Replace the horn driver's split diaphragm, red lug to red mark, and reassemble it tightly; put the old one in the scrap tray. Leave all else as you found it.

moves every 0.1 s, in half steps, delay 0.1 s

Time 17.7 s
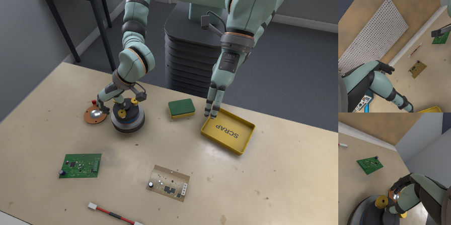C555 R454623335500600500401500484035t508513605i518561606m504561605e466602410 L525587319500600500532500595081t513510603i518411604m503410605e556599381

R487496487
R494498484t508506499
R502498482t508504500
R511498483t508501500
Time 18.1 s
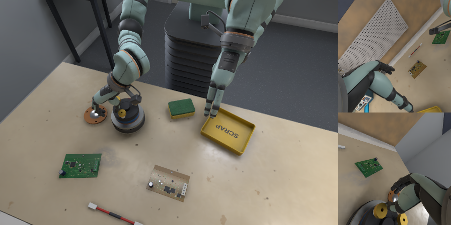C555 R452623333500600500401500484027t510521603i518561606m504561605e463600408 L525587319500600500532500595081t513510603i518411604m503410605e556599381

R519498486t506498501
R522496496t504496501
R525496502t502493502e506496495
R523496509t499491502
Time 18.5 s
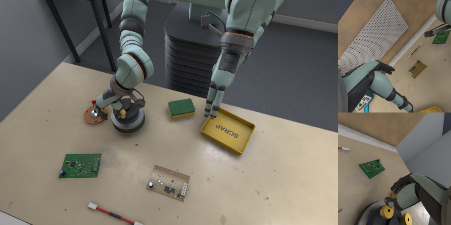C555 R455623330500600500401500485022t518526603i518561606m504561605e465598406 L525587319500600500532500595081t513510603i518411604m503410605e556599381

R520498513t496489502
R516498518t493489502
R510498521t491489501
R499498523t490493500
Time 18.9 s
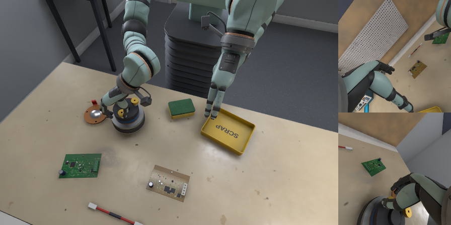C555 R458623332500600500401500485032t521516605i518561606m504561605e467599407 L525587319500600500532500595081t513510603i518411604m503410605e556599381

R493498522t489498499
R485498514t493502499
R483498508t497504500
R482496502t502505500
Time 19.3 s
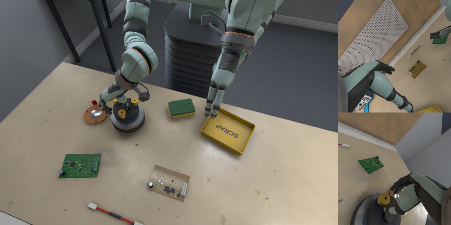C555 R456624336500600500401500484036t509512604i518561606m504561605e467602410 L525587319500600500532500595081t513510603i518411604m503410605e556599381

R482496498t504506500
R486496493t505506500
R487496487t506507500
R495496482t507507500
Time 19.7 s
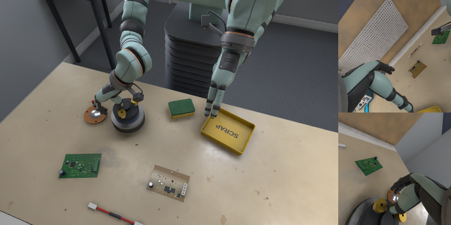C555 R453623335500600500401500484033t508516604i518561606m504561605e464601410 L525587319500600500532500595081t513510603i518411604m503410605e556599381

R503498481t508505500
R511498483t507501500
R520498489t506498500
R522496496t503496500
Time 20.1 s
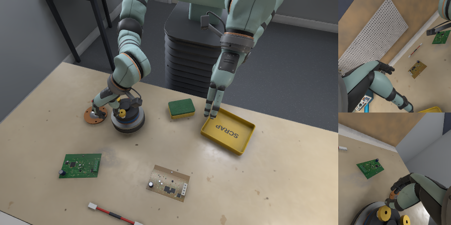C555 R453624331500600500401500484023t514525604i518561606m504561605e463598407 L525587319500600500532500595081t513510603i518411604m503410605e556599381

R523496501t502493501
R523496509t499490501
R524498514t497488502
R525498520t493487502
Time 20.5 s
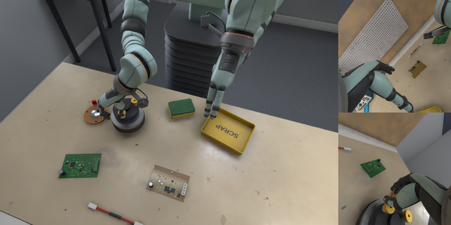C555 R457623331500600500401500485023t521525603i518561606m504561605e466598406 L525587319500600500532500595081t513510603i518411604m503410605e556599381

R526498522t491488502e510512510
R516498516t490493500
R505498506t496501500
Rt499504500
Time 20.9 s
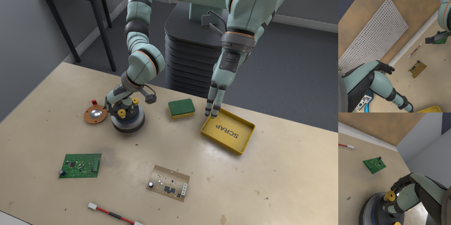C555 R461623334500600500401500484036t512512605i518561606m504561605e469601408 L525587319500600500532500595081t513510603i518411604m503410605e556599381

Rt501505500
hold
hold
hold
R487496508
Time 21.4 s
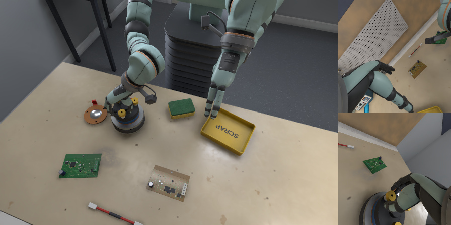C555 R461624334500600500401500484031t512517605i518561606m504561605e469601408 L525587319500600500532500595081t513510603i518411604m503410605e556599381

R474496514
R472496513
R477496509t501503500
R479496503t501507499
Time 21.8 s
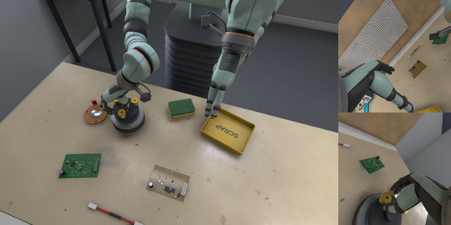C555 R457623335500600500401500484036t512513605i518561606m504561605e467602410 L525587319500600500532500595081t513510603i518411604m503410605e556599381

R478496497t502509499
R482496490t504510499
R488498485t506509499
R495498482
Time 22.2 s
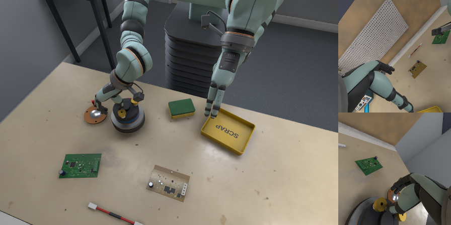C555 R453623335500600500401500484032t509517604i518561606m504561605e464601409 L525587319500600500532500595081t513510603i518411604m503410605e556599381

R504498483t506503500
R512496486t504499500
R517496490
R519496496t502495501
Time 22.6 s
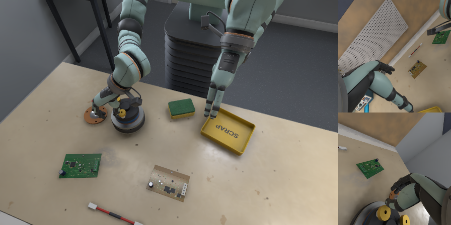C555 R453624331500600500401500484023t514525603i518561606m504561605e464598407 L525587319500600500532500595081t513510603i518411604m503410605e556599381

R522496503t501492502
R523496509t499490502
R523498513t496487502
R516498518t493485502e502510508
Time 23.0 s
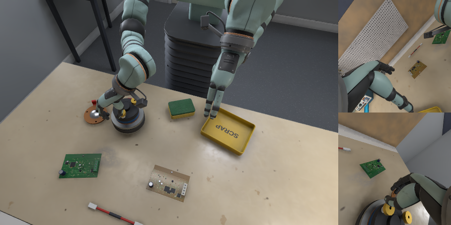C555 R456623330500600500401500485020t520528603i518561606m504561605e466598406 L525587319500600500532500595081t513510603i518411604m503410605e556599381

R509498523t490484502
R498498525t488489501
R491496523t489496500
R485498514t494501500
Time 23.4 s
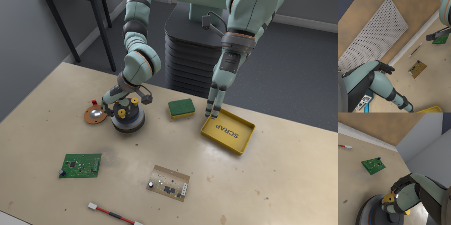C555 R458623334500600500401500485037t514511605i518561606m504561605e467601408 L526587319500600500532500595081t513510603i518411604m503410605e555599381

R483498508t501506500
R482498502t504507500
R482496498
R486496493t505506500
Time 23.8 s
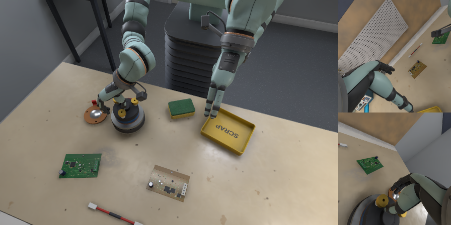C555 R455624336500600500401500484035t509513605i518561606m504561605e465602410 L525587319500600500532500595081t513510603i518411604m503410605e556599381

R487496487t506507499
R494496481t507507499
R502498482t508505499
R513498485t507502500
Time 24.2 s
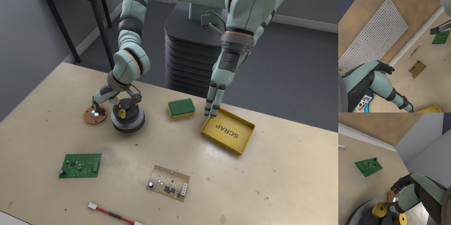C555 R452623333500600500401500484028t509520604i518561606m504561605e463600408 L525587320500600500532500595081t513510603i518411604m503410605e556599381

R520498489t506499501
R523496494t505496501
R524496500t503492502
R524498507t500489502
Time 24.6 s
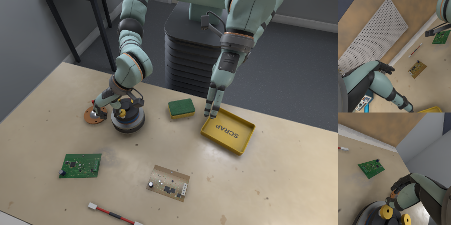C555 R454623330500600500401500484021t516527603i518561606m504561605e465598406 L525587319500600500532500595081t513510603i518411604m503410605e555599381

R523498513t497487502
R516498518t494486502
R509498523t491487502e499510512
R500498524t490492501
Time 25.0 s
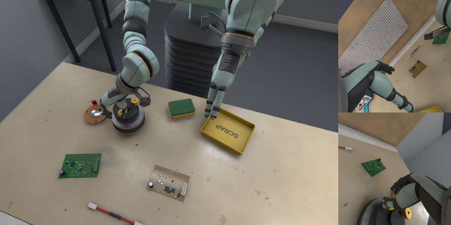C555 R458623332500600500401500485030t522519604i518561606m504561605e468600407 L525587319500600500532500595081t513510603i518411604m503410605e555599381

R493498522t491498500
R485498514t494501499
R484496506t499505499
R483498500t502506500
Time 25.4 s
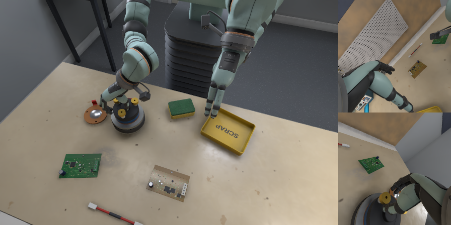C555 R457623336500600500401500484037t510511605i518561606m504561605e467602410 L525587319500600500532500595081t513510603i518411604m503410605e556599381

R482498498t503506500
R486496493t504506500
R489496488t505505500
R494496484
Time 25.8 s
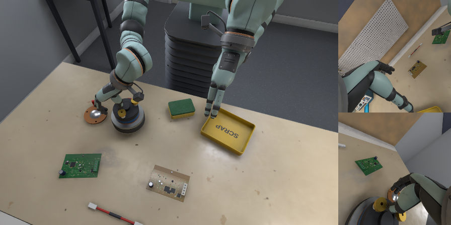C555 R453623335500600500401500484031t510517605i518561606m504561605e464601410 L525587319500600500532500595081t513510603i518411604m503410605e556599381

R504498483t505500500
R512496486
R518496491t502496500
R521496497
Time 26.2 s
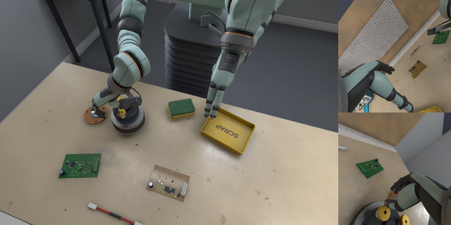C555 R452623331500600500401500484026t515523604i518561606m504561605e463598407 L525587319500600500532500595081t513510603i518411604m503410605e556599381

R522498503t498493501
R522498510t496491501
R522498515t493490502
R523498520t491492501
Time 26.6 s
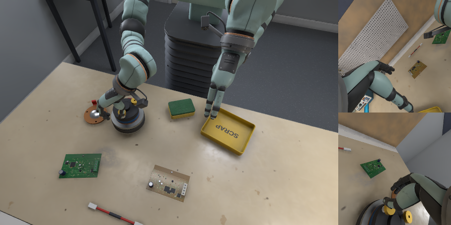C555 R457623330500600500401500485027t519521604i518561606m504561605e466598406 L525587319500600500532500595081t513510603i518411604m503410605e556599381

R523496520t493496500e509512508
R515498513t497500500
Rt501503500
Rt502504500
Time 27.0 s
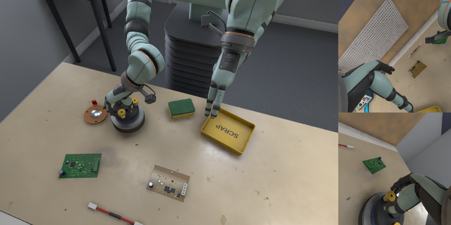C555 R461623334500600500401500484035t511514605i518561606m504561605e469601408 L525587319500600500532500595081t513510603i518411604m503410605e556599381

hold
hold
Rt501504500i500496500m500497500
R501496503t500506500i500494500m500495500
Ri500494500m500495500
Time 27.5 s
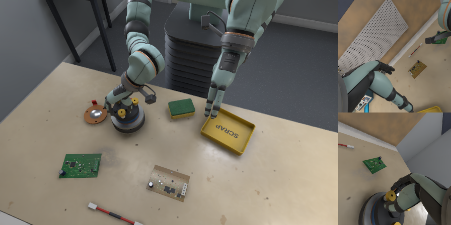C555 R461624334500600500401500484030t512518605i518560606m504561605e469601408 L525587319500600500532500595081t513510603i518411604m503410605e555599381

Rt500506500i500494500m500495500
Rt500502499i500498499m500500499
Rt501509497i499494498m500498499
Rt502517494i499489496m500496498
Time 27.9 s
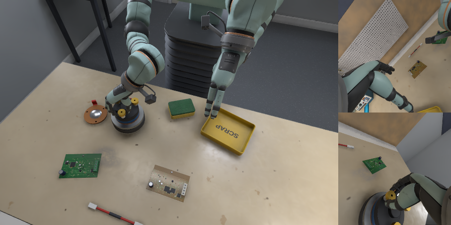C555 R461623334500600500401500484021t512522605i518555606m504555605e469601408 L525587319500600500532500595081t513510603i518411604m503410605e556599381

Rt502522493i499485495m500494498
R501496503500496500500t502520493
R501496503500476500500t502520493i499484495
R501496503500452500500
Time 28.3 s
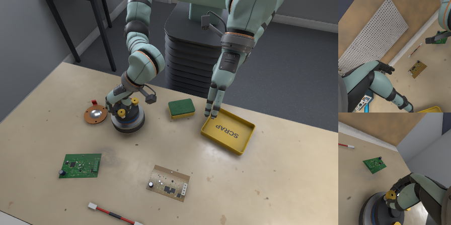C555 R461623334500600500401500483017t512524604i518555605m504554604e469601408 L525587319500600500532500595081t513510603i518411604m503410605e556599381

R499494502500426500500m500495498
R501494503500408500500e383482537
R501496503500400500500
R501496503501398498500
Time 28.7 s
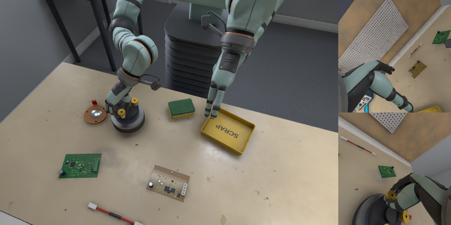C555 R461623334499600500422499437017t512525604i517555606m503553604e451601415 L525587319500600500532500595081t513510603i518411604m503410605e556599381

R502494504499398497500
R502492504499398497500
R502492504501398498500
R501492503499406497500
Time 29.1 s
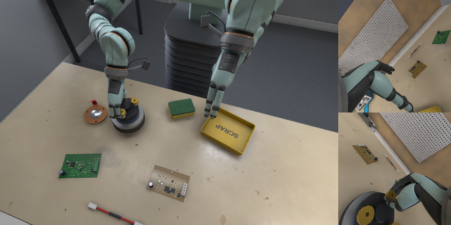C555 R461623334499600501488500401017t512525604i517556606m503554604e432593422 L525587319500600500532500595081t513510603i518411604m503410605e556599381

R501492503497442498500
R501492503498478499500
Rt503515496i500485495m500496499
Rt503512497i500487496m500497499
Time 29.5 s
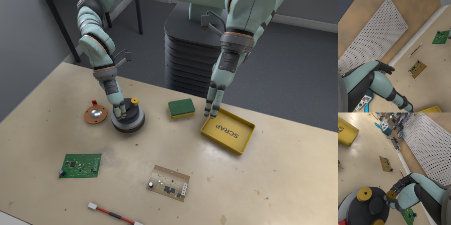C555 R461622334500600500533500406017t511525604i517556606m503554604e427589424 L525587319500600500532500595081t513510603i518411604m503410605e556599381

hold
Ri500488496
R502488501t502514496
R503472502
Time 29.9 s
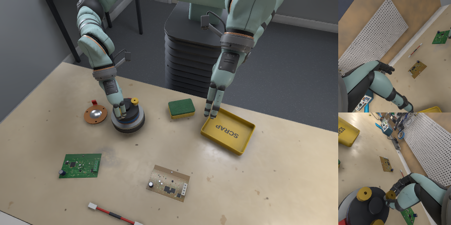C555 R461622334500600500533500406018t512524604i518555606m503553604e427589424 L525587319500600500532500595081t513510603i518411604m503410605e556599381

R511466520500502500500
R524474550500504500500
R536484575500504500500t503516495
R543492590500504500500t503518494i499487495
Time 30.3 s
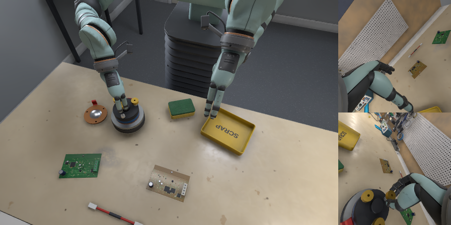C555 R463617339500600500532500405017t512524604i518554605m503553604e424587426 L525587319500600500532500595081t513510603i518411604m503410605e556599381

R546500596500504500500t504520493i499485495m501497499
R547508597503504499500i498484494e492524550
R540532583503504499500m501496499e503534548
R529564556501506498500
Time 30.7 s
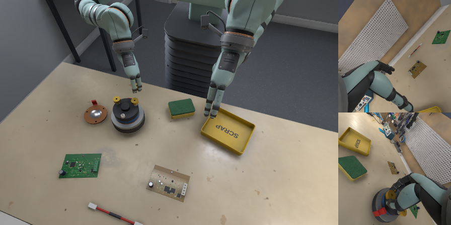C555 R472618359500600499528499404017t512525604i519555605m504553604e421591437 L525587319500600500532500595081t513510603i518411604m503410605e556599381

R517588531501506498500
R510598514502504501500t502517495i500486495m500498499
R504586505t502514496i500487496
R502564501500502500500t502517495i500486495
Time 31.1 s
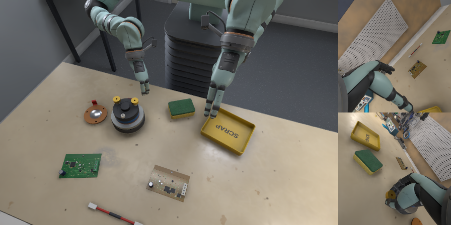C555 R476636367500600500524500403017t513524604i517555605m504552604e425601447 L525587319500600500532500595081t513510603i518411604m503410605e556599381

R503544502t502519494i499485495m500497499
R502530504t502520493i499484494
R501516503
hold
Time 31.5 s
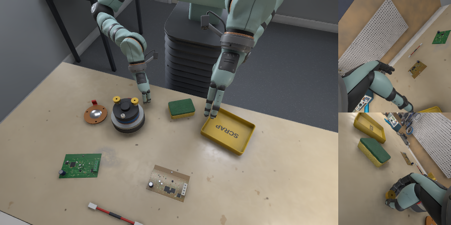C555 R477647367500600500524500403017t512524604i518555605m503552604e428605450 L525587319500600500532500595081t513510603i518411604m503410605e556599381

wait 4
R503496499
hold
hold
hold
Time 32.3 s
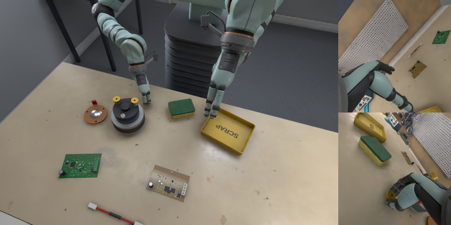C555 R476648367500600500524500403016t512525604i518555605m503553604e429605450 L525587319500600500532500595081t513510603i518411604m503410605e556599381

Rt502510497i499492497m500498499
Rt501500500i500499500m500499500
Rt500499500i500501500m500501500
Rt500499500i500502500m500502500
Rt499499500i500502500m500503500
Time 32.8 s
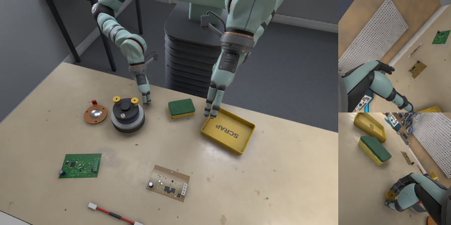C555 R476648367500600500524500403020t512522604i518556606m503553604e429605450 L525587319500600500532500595081t513510603i518411604m503410605e556599381

Rt500498500i500502500m500503500
Rt500492500i500507500m500508501
Rt500493500i500506500m500508501
hold
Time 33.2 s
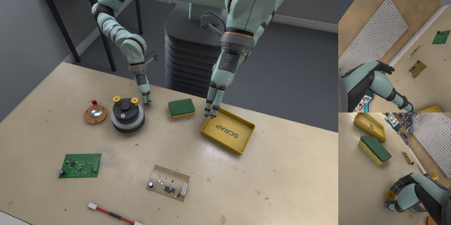C555 R476648367500600500524500403029t512518604i518561606m503559605e429605450 L525587319500600500532500595081t513510603i518411604m503410605e556599381

hold
Rt501499500
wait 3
R502488501
R502472501
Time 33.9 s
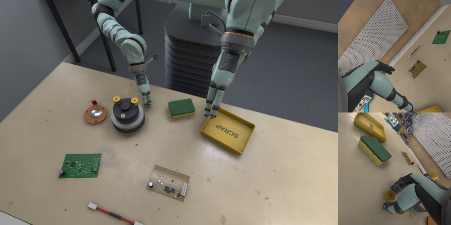C555 R476648367500600500524500403036t513515604i518564606m503563605e429605450 L525587319500600500532500595081t513510603i518411604m503410605e556599381

R502454501500512500500
R504436501500534500500
R503426502500550500500
R502418501499560502500
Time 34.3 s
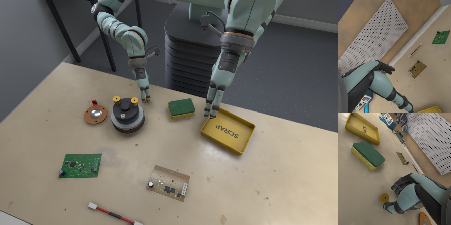C555 R477639367501600500512500401036t513515604i518564606m503563605e429605449 L525587319500600500532500595081t513510603i518411604m503410605e556599381

R498422496499564502500
R491428492502564501500
R482440483502564501500
R472456474501566503500
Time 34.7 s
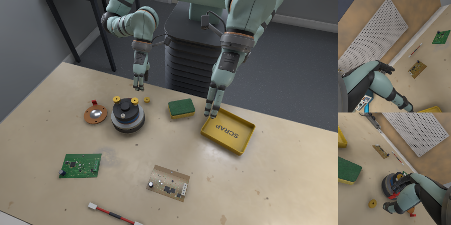C555 R476623366501600500467501406036t513515604i518564606m503563605e441611440 L525587319500600500532500595081t513510603i518411604m503410605e556599381

R461472464501566503500
R450486456499564502500
R444494450499564502500
R441496448501564503500
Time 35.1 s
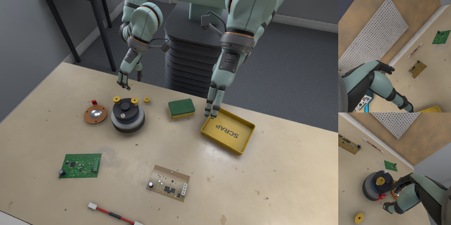C555 R467617358501600500426501433036t513515604i518564606m503563605e459615430 L525587319500600500532500595081t513510603i518411604m503410605e556599381

R450498456501554503500e522472447
R465498469499540502500
R478498483499524502500
hold
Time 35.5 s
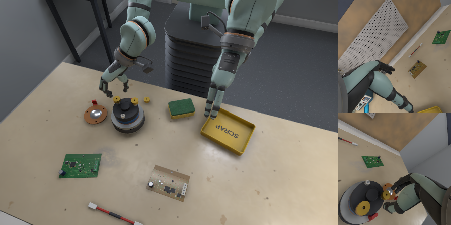C555 R456617348501600501406501467036t513515604i518564606m503563605e466610420 L525587319500600500532500595081t513510603i518411604m503410605e556599381

R499496502499502502500
hold
hold
hold
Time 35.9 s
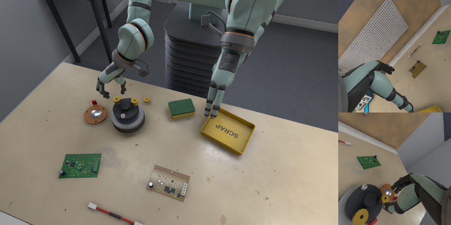C555 R455617347500600500404500471036t513515604i518564606m503563605e467610419 L525587319500600500532500595081t513510603i518411604m503410605e556599381

R502512501
R499528502
R498530503
R501524503
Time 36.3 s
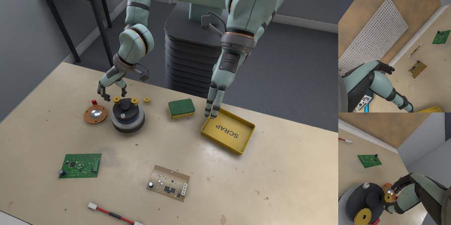C555 R455621347500600500404500471036t513515604i518564606m503563605e465610420 L525587319500600500532500595081t513510603i518411604m503410605e556599381

R501512503
hold
hold
Rt500503500i500496500m500497500
R502496501t500509500i500491500m500492500
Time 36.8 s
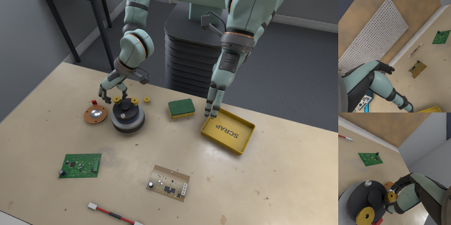C555 R454624348500600500404500471036t513515604i518564606m503563605e463611421 L525587319500600500532500595081t513510603i518411604m503410605e556599381

Rt500505500i500495500m500496500
Rt500509498i500494498m500497499
Rt500501500i500497500m500498500
Ri500495500m500495500
Rt500497501i500502501
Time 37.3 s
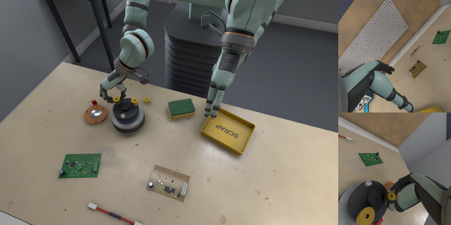C555 R455624347500600500404500471022t513522604i518556605m503557605e463611421 L525587319500600500532500595081t513510603i518411604m503410605e556599381

Rt500502500i500498500m500499500
Rt501512497i499493498m500498499
Rt501514496i499491497
hold
Rt501514496i500490497m501497499
Rt501516495i500488496m501496498
